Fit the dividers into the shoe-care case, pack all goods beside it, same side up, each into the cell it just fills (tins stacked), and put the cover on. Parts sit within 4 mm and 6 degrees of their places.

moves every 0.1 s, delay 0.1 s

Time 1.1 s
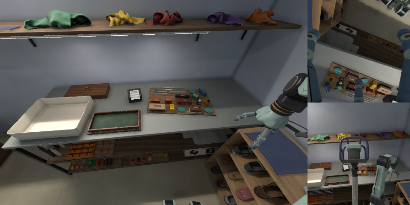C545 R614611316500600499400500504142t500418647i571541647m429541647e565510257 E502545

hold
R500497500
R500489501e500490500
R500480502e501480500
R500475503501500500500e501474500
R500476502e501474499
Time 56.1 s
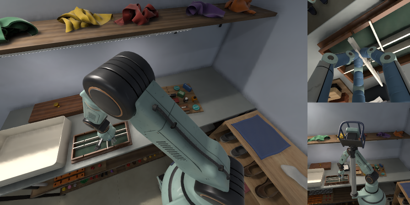C553 R436667310500600500425500566000t500493645i510505646m495502645e485535290 E481553

R500511502
R500503501500500501500
hold
hold
hold
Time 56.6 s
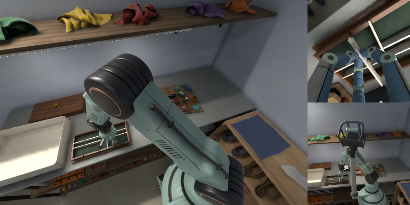C553 R436671310497600500426498568000t500493645i510505646m495502645e484537291 E481553

R500501500
R499502499501499500500
R499503499
R500504500
R500504500
R500504500
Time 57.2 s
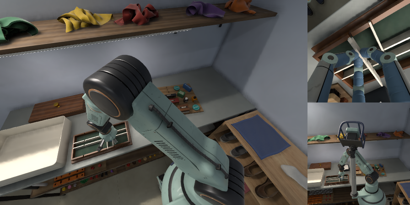C553 R436672310497600501426497567000t500493645i510505646m495502645e483537291 E481553

R500504500
R501504500
R501504500
R500503501
R499502500
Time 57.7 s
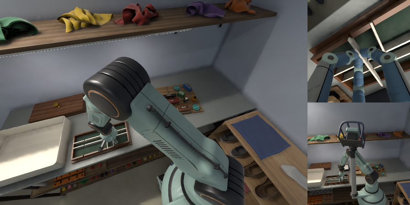C553 R436675310497600501426497567000t500493645i510505646m495502645e482539292 E481553

R500502499
R500503499
R500503500
R500503501
R500503501m523488481
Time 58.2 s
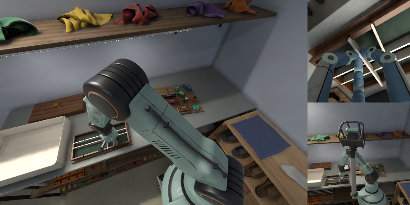C553 R436676310497600501426497567000t500493645i510505646m495502645e482540292 E481553

R500503500
R500502500
R500501500
R500501500
hold
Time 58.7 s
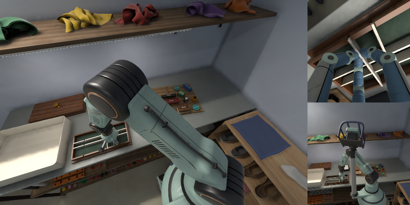C553 R436677310497600501426497567000t500493645i510505646m495502645e481541292 E481553

hold
Rt500517489
Rt500512493i481490487m516492488
Rt500501499i493497496m503499497
Rt500493501i502502500m493505501
Rt500492501i503502500m493505501
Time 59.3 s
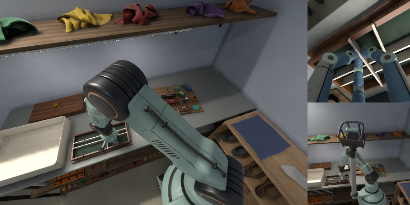C553 R436678310497600501426497567001t500492645i510505646m494502645e481541292 E481553

Rt500493502i503502501m493505502
R500498500t500493501i505503501m493504501
R500488500t500496500i504502500m496503500
R500477500
R500472500
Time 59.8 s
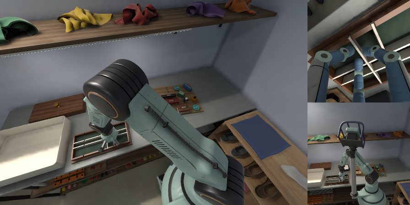C553 R436675310497600501426497567020t500482647i515509647m485509646e482539292 E481553

R500473499
R500483500
R500495500
hold
hold
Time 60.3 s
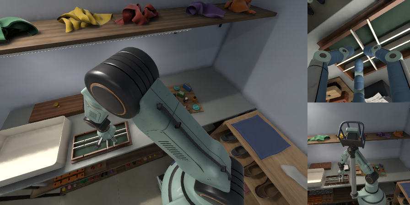C553 R436665310497600501426497567021t500481646i516509646m484510646e487533290 E481553

R501491501t500499500i501501500m499500500
R502483506500501500500
R508484524500505500500
R514490543500508500500
R517496555500510500500
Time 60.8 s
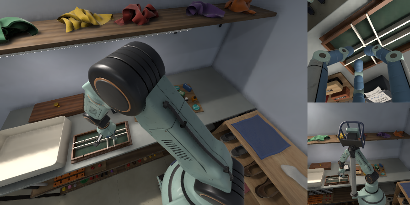C553 R438660315497600501428497569023t500480646i517510646m483510646e490530291 E481553

R518500558500510499500
R518501557501510499500
R518500557501511500500
R519500557501511500500
R518501557501511500500
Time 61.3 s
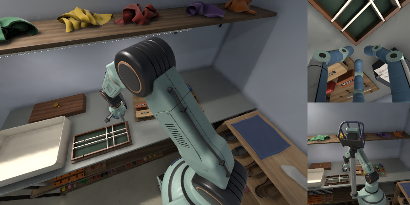C553 R447659345497600501443497582023t500480646i517510646m483510646e496534305 E482553

R518501555501510499500
R518501555501510499500
R518500556502511500500
R518500557502511500500
R518501557501510500500
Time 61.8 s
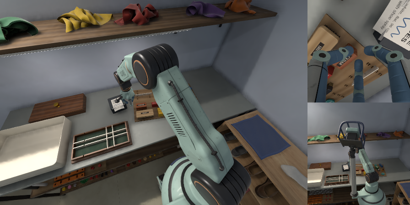C553 R457659376498600503460497592023t500480646i517510646m483510646e501545319 E482553

R518501556501510500500
R518501555502510500500
R516501552502510500500
R512500539501507500500
R508500526501505500500
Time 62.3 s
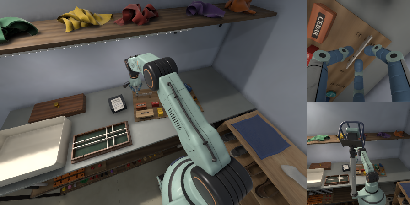C553 R466660406499600504479496598023t500480646i517510646m483510646e506563333 E481553

R504500512
hold
R499499501
hold
hold
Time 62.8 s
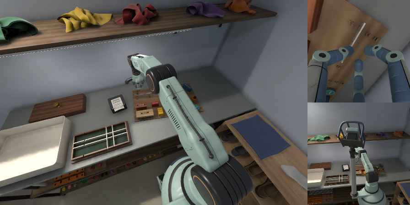C553 R469660413499600505483495598023t500480646i517510646m483510646e507571337 E481553

hold
hold
R499507500
R498516499
R496527499
R494535498
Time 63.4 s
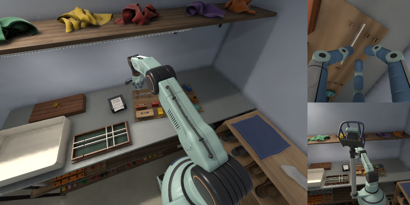C553 R468663413499600505483495598023t500480646i517510646m483510646e507573337 E481553

R495534498
R497528499
R499519500
R500514500
hold
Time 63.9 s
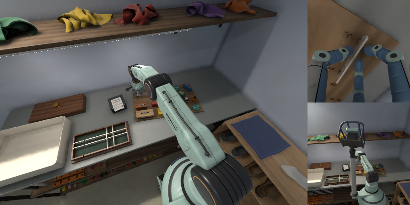C553 R466678412500600505483495598023t500480646i517510646m483510646e505583338 E481553

R500502500
hold
hold
Rt500504500i496498500m504498500
hold
Rt500505500i496498500m504498500
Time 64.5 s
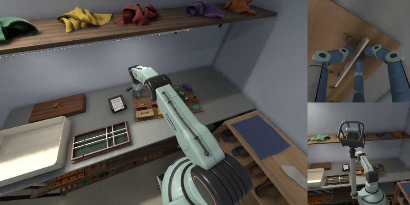C553 R466680412499600505483495598022t500481646i517510646m484509646e505585338 E481553

Rt500504500i496497500m504498500
Rt500504500i496497500m504498500
Rt500504500i496497500m504498500
Rt500505500i496498500m504497500
Rt500499500i499500500m504497500
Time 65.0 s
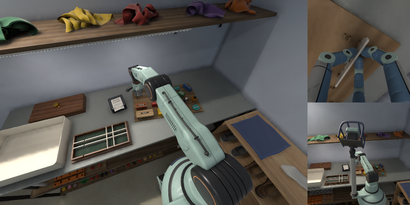C553 R466680412499600505483495598008t500488647i511506647m490506647e505585338 E481553

Rm505497500
Rt500503499i498498499m502498499
Rt500512495i488493493m509494493
Rt500520490i479488486m518488486
Rt500522486i475485480m524485479
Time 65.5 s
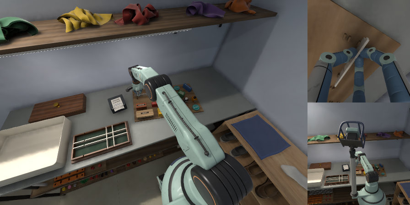C553 R466680412499600505483495598003t500489647i507505646m494505647e505585338 E481553

Ri477485481
R500494500t500521487m523485480
R500485500m523485481
R500473500
R500465500
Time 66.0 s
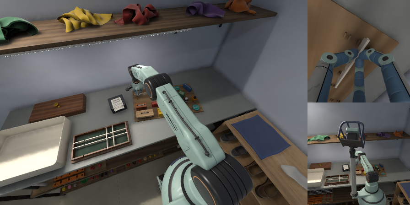C553 R466677412499600505483495598000t500491646i505505645m495505645e505582338 E482553

R500459499
R498457496500499500500
R491465485500494500500
R480480468499487500500
R471491456499482500500
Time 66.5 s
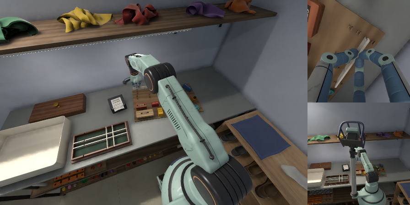C553 R464657410499600505479494598000t500491646i505505645m495505646e505566334 E481553

R468497451499479499500
R467499448499478499500
R467500448499478500500
R467500448499478500500
R468500450499479499500
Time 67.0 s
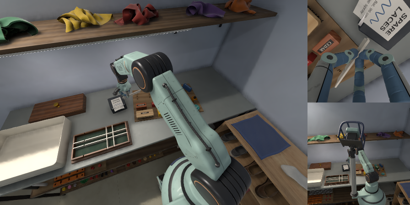C553 R447654383498600504443496582000t500491646i505505645m495505646e498551321 E481553

R467500449499479499500
R467500449499478500500
R467500449499478500500
R467499449499479499500
R467500450499479499500
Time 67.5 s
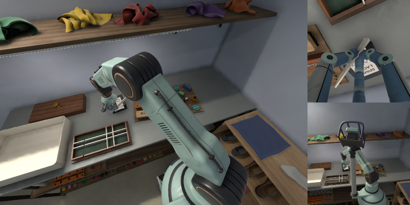C553 R430654354498600502415497552000t500491646i505505645m495505646e489545308 E482553

R468501450499479500500
R467500448499478500500
R467500448500478499500
R468500449500479499500
R466500448499478500500
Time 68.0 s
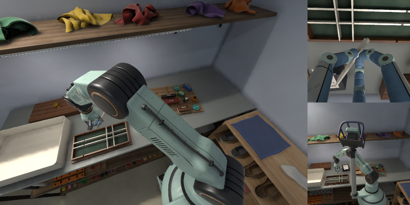C553 R412654327499600501401499514000t500491646i505505645m495505646e479545294 E481553

R468500450499479500500
R469500451500480500500
R472499458500482500500
R480500470500487500500
R489500483500493500500
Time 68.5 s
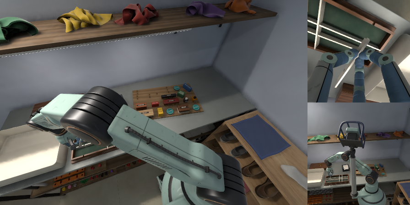C553 R395654300500600500403500475000t500491646i505505645m495505646e469550281 E481553

R496500494
hold
R500500500499500500500
hold
hold
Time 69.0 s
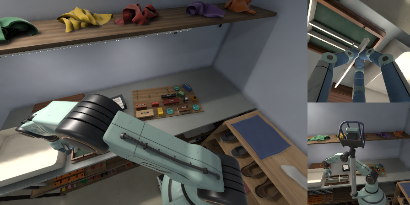C553 R392654295500600500405500469000t500491646i505505645m495505646e468552279 E481553

R501510501500499500500
R501520501499499499500
R500527500
R499530500
R500528500
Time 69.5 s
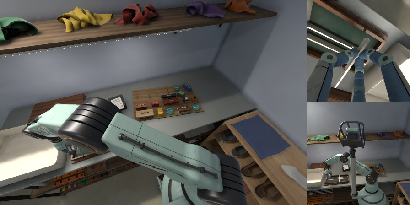C553 R392661295501600499405501468000t500491646i505505645m495505646e466557279 E481553

R500522500
R500512500
R500504500
hold
hold
